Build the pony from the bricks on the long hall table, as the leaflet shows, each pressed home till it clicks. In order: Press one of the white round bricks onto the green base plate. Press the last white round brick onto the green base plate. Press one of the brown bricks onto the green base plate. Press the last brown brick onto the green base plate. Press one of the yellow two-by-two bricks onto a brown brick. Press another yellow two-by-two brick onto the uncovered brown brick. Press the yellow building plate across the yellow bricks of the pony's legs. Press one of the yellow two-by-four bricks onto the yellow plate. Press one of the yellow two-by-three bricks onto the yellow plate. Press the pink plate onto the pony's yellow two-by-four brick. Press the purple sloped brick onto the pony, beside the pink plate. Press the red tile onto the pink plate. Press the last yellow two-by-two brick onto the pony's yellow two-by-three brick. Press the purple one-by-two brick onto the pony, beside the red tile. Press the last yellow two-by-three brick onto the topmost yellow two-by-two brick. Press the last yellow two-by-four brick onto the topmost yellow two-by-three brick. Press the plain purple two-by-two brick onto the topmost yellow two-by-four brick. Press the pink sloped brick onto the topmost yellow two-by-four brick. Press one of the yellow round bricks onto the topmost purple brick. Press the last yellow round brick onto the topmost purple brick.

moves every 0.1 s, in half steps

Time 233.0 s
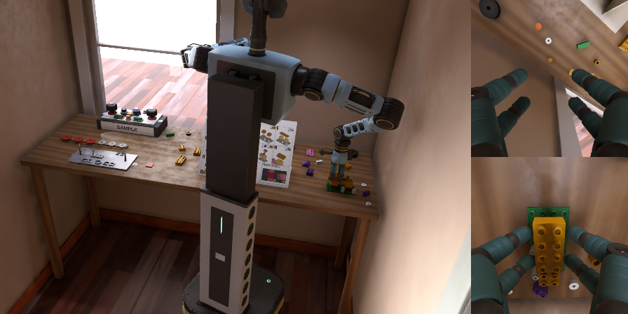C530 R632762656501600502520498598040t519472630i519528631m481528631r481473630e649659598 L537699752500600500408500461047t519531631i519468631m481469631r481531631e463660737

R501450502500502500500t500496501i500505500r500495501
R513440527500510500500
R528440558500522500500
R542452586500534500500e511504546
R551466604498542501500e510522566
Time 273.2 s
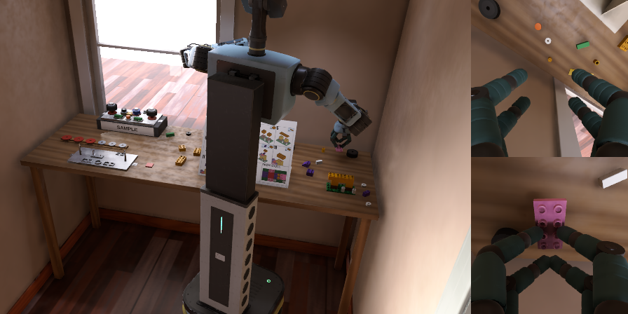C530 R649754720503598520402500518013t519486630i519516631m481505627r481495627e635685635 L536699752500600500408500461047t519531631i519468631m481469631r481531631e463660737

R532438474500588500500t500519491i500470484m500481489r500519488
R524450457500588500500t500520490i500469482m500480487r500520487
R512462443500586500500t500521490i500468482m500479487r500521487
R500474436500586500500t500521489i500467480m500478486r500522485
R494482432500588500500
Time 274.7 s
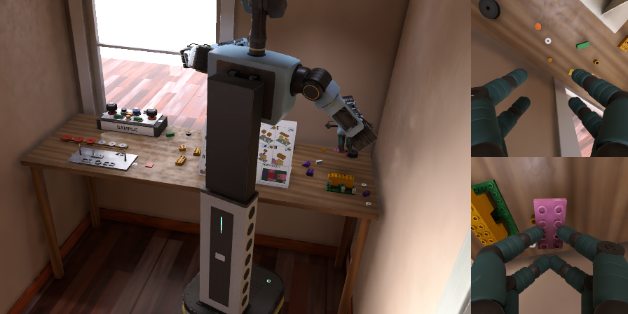C530 R646743683517598492545500589013t518486630i519516631m481505627r481495627e635689612 L536699752500600500408500461047t519531631i519468631m481469631r481531631e463660737

R477502434497588499500
R476504432497588499500
R477506429497588499500
R476506427500586500500
R474508424500586500500e472508447
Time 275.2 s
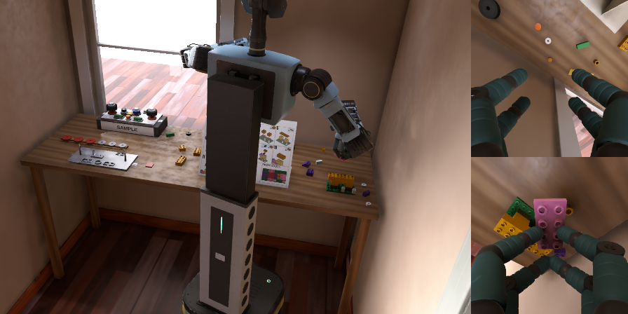C530 R641745669509598483589500546013t519486630i519516631m481505627r481495627e630693603 L537699752500600500408500461047t519531631i519468631m481469631r481531631e463660737

R473510422498586501500t500525486i500462475m500473481r500527481e482494440
R471516418497588499500t500526485i500461473m500472479r500528479e480490436
R473524417497586499500t500527484i500459471m500471477r500529477
R476536427497572499500m500471478
R481544443498556501500
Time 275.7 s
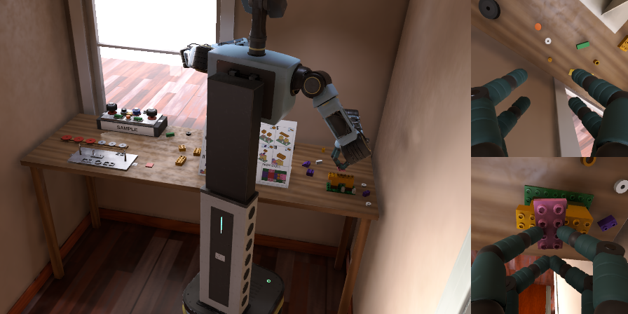C530 R636749654498598481600500490013t519486630i519516631m481505627r481495627e624692590 L537699752500600500408500461047t519531631i519468631m481469631r481531631e463660737

R489536463500534500500
R494522483t500525486i500462474m500473481r500527480
R497508495499506498500t500520490i500469482m500480487r500520487
R499502498t500514494i500477489m500488494r500512494
Rt500513495i500479490m500490495r500510495
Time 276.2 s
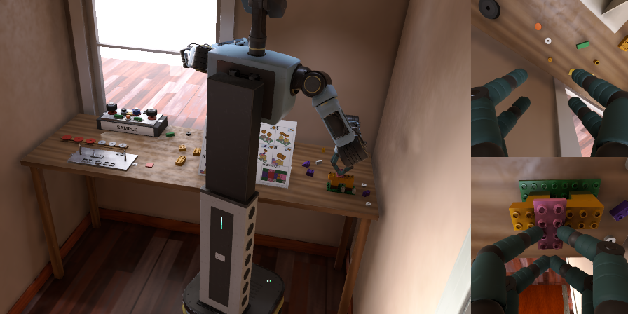C530 R635753651496598480598500479013t519486630i519516631m481506628r481495628e620693587 L537699752500600500408500461047t519531631i519468631m481469631r481531631e463660737

hold
hold
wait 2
R498504501501498497500t500512495i500480491m500490495r500510495
R497508504500496496500
R496510502
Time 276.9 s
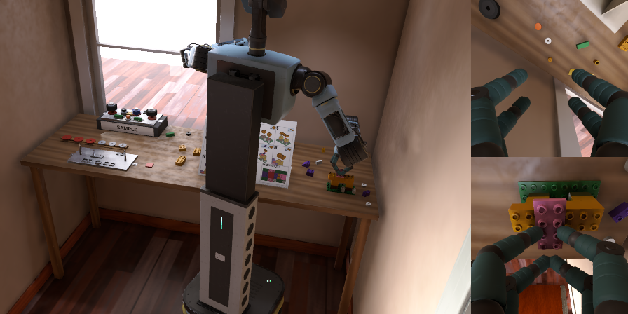C530 R635754651497598480598499480013t519486630i519516631m481506628r481495628e620693587 L537699752500600500408500461047t519531631i519468631m481469631r481531631e463660737

R497508499
R498506496
R498506496
R498510496
R499514498
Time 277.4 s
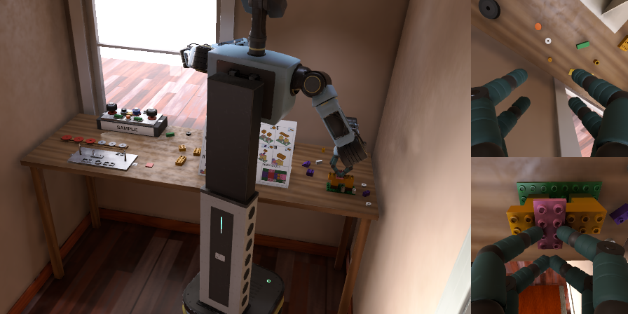C530 R635756651498598480598498481013t518486630i519516631m481506628r481495628e620693587 L536699752500600500408500461047t519531631i519468631m481469631r481531631e463660737

R497516499
R499520498t500515493i500476488m500486492r500514492
Rt500517492i500472485m500482490r500518489
R499514498t500521490i500468482m500479486r500522486
R499514498t500524487i500463477m500474482r500526481
Rt500527484i500459472m500470477r500530477
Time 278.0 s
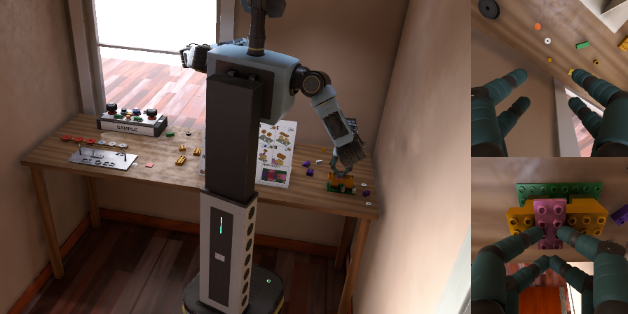C530 R634757651499598481598497481013t518486630i519516631m481505627r481495628e620693587 L536699752500600500408500461047t519531631i519468631m481469631r481531631e463660737

Rt500528484i500458470m500469476r500531475
Rt500529483i500458469m500469475
R499512498t500525486i500461474m500473480r500527479
R499508498t500510495i500479490m500491494r500509494
R499504498t500490501i500505500m500516503r500483503
R499500498t500483502i500515501m500526504r500474504
R499490498t500481502i500519501
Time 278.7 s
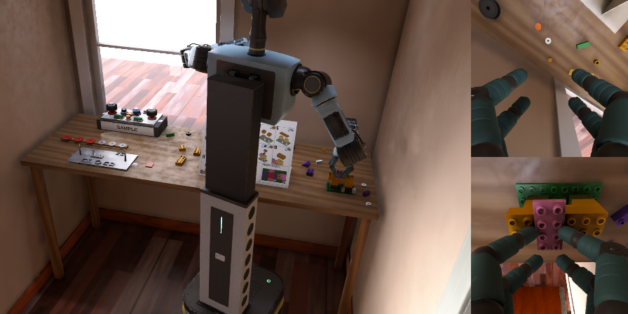C530 R635757651498598481598498481028t518477631i519521631m481520630r481479630e620694587 L537699752500600500408500461047t519531631i519468631m481469631r481531631e463660737

R499474498t500485501i500520501
R496454500500490500500t500493500i500508500
R494434505500470500500t501500500i500501500
R490422512500448500500t500503500i500498500e542470504
R486416522500430500500i500498500e571448512
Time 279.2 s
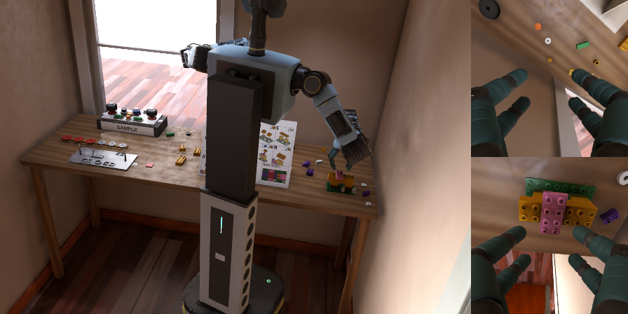C530 R634746652502598481600498499048t519468631i519533631m481531631r481469631e623691587 L536699752500600500408500461047t519531631i519468631m481469631r481531631e463660737

R483418528501418502500e586432521
R479424530501412502500i500499500e576436528
R478430533499410503500e565444533
R476436534499410503500e551454537
R476440538501410502500
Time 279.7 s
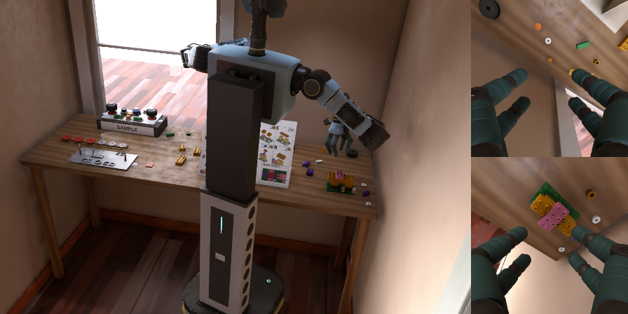C530 R630731660512598486582498558046t518469631i519532631m481531631r481469631e638679592 L537699752500600500408500461047t519531631i519468631m481469631r481531631e463660737

R475446541501410502500
R473452544501410502500
R472458547501408502500e519494544
R471466550501410502500e520490546
R471472550501410502500
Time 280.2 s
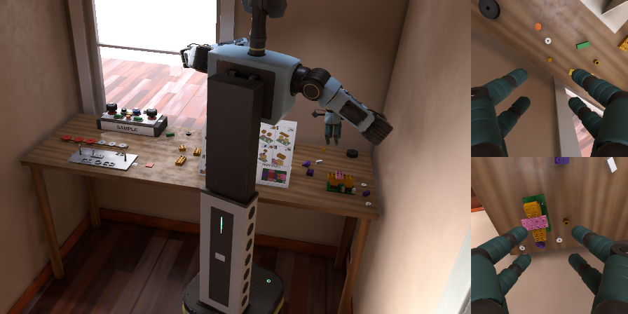C530 R625722670518598496530498595046t518469631i519532631m481531631r481469631e642676600 L537699752500600500408500461047t519531631i519468631m481469631r481531631e463660737

R470482552501410502500
R470490552501410502500
R468498553500410500500
R470506552500410500500
R470514552500408500500
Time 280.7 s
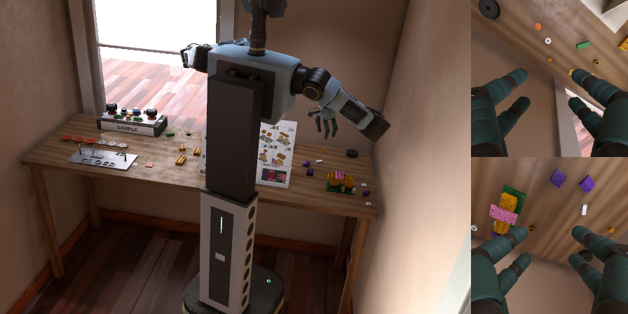C530 R619720680517598506474499596046t518469631i519532631m481531631r481469631e643678609 L537699752500600500408500461047t519531631i519468631m481469631r481531631e463660737

R471522550499408503500
R472528547501408502500
R475534545501410502500
R476540543500410500500
R477544540500410500500
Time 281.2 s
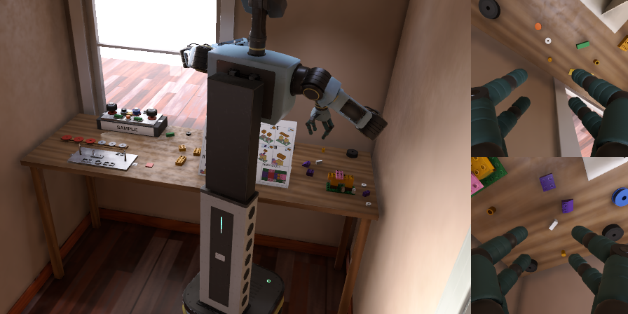C530 R613728691508599514417499556046t518469631i519532631m481531631r481469631e643679615 L536699752500600500408500461047t519531631i519468631m481469631r481531631e463660737

R478548537500408500500e491514522
R480550536500408500500
R481554534500408500500
R481558534502410499500
R482562531502410499500
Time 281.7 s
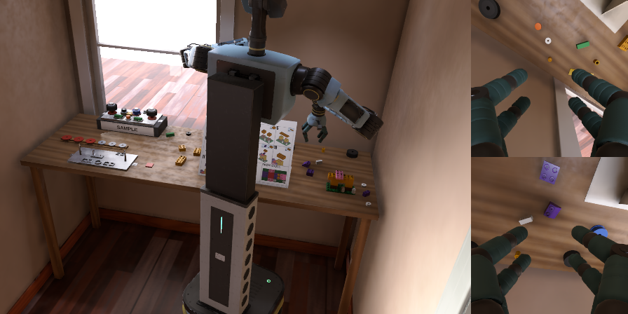C530 R610737698500599515400499501046t518469631i519532631m481531631r481469631e641682620 L536699752500600500408500461047t519531631i519468631m481469631r481531631e463660737

R482566531500410500500
R484570528500408500500
R485576525500408500500
R486580522502412499500
R489582519502418499500
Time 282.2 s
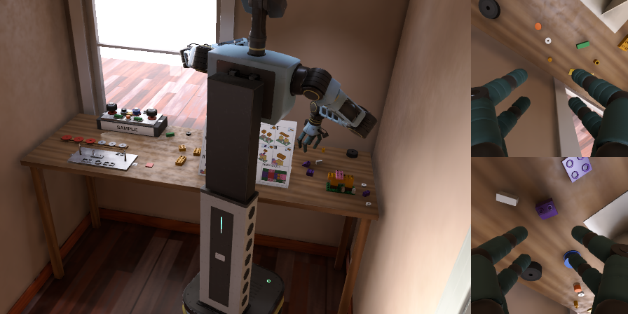C530 R606754705490599511423499436046t518469631i519532631m481531631r481469631e638684628 L536699752500600500408500461047t519531631i519468631m481469631r481531631e463660737

R493568512502436499500
R496542506502460499500
hold
hold
hold
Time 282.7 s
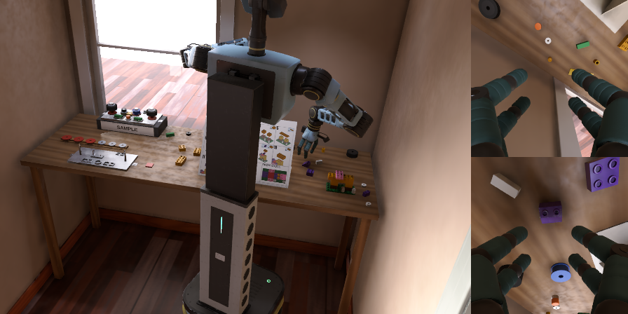C530 R605762706488599509440500420046t518469631i519532631m481531631r481469631e636686632 L536699752500600500408500461047t519531631i519468631m481469631r481531631e463660737

hold
R499518494500490500500m500499500r500501500
R500536491500482500500t500505499i500494499m500493499r500507499
R500550491500482500500t500502500i500497500m500498500r500502500
R499552494t500505499i500492499m500492498r500508498
